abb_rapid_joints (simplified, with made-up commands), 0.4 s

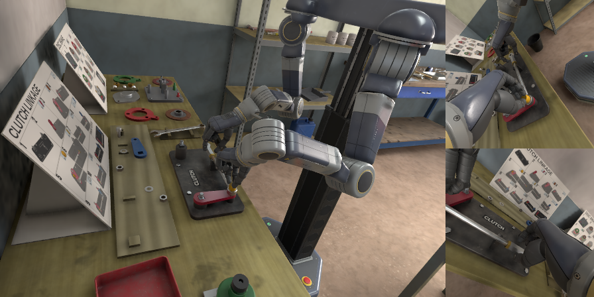R joints 46 -12 -83 107 -42 -62 38, 427 -16 56, 26 0 -97, 96 -2 26, 14, tips 15 27 124, 15 67 125, 6 44 74, -10 40 66, -21 39 59. L joints 42 30 -39 87 60 -105 -78, 434 181 74, 1 -4 -100, 1 100 -3, 3, tips 15 -38 124, 24 -56 125, 6 -56 125, -10 -40 66, -22 -40 59. Torso joints 659. Base. Camera 741 694 527, -38 -77 -51, -92 36 15
T_ROB_R: MoveAbsJ [46.5,-11.5,-82.7,107.1,-41.7,-61.9,37.7], v10, fine, tool0;
T_ROB_R: g_MoveTo 13.7;
T_ROB_R: Set_thumb [14.7,26.6,124.4];
T_ROB_R: Set_index [14.9,66.9,125.4];
T_ROB_R: Set_middle [5.9,43.7,74.2];
T_ROB_R: Set_ring [-9.5,40.2,66.2];
T_ROB_R: Set_little [-21.4,38.7,59.2];
T_ROB_L: MoveAbsJ [41.7,30.1,-39.0,87.4,60.4,-105.4,-77.5], v10, fine, tool0;
T_ROB_L: g_MoveTo 3.2;
T_ROB_L: Set_thumb [14.9,-37.9,124.0];
T_ROB_L: Set_index [23.8,-56.3,125.0];
T_ROB_L: Set_middle [6.4,-55.9,125.0];
T_ROB_L: Set_ring [-9.7,-39.9,65.8];
T_ROB_L: Set_little [-21.6,-39.6,59.0];
Set_torso [659.3];
Set_base [0.0,0.0,0.0];

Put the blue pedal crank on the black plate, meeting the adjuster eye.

T_ROB_R: MoveAbsJ [51.7,-12.4,-89.1,111.0,-41.8,-66.3,34.9], v80, fine, tool0;
T_ROB_R: g_MoveTo 13.8;
T_ROB_R: Set_thumb [14.6,26.8,124.4];
T_ROB_R: Set_index [15.0,66.9,125.5];
T_ROB_R: Set_middle [5.7,43.9,74.6];
T_ROB_R: Set_ring [-9.6,40.6,65.5];
T_ROB_R: Set_little [-20.9,38.7,58.7];
T_ROB_L: MoveAbsJ [41.7,29.7,-39.5,86.1,59.5,-104.9,-78.2], v20, fine, tool0;
T_ROB_L: g_MoveTo 10.7;
T_ROB_L: Set_thumb [14.9,-37.7,124.0];
T_ROB_L: Set_index [23.3,-55.4,125.7];
T_ROB_L: Set_middle [7.4,-70.8,131.9];
T_ROB_L: Set_ring [-9.7,-39.8,65.8];
T_ROB_L: Set_little [-21.0,-39.7,58.6];
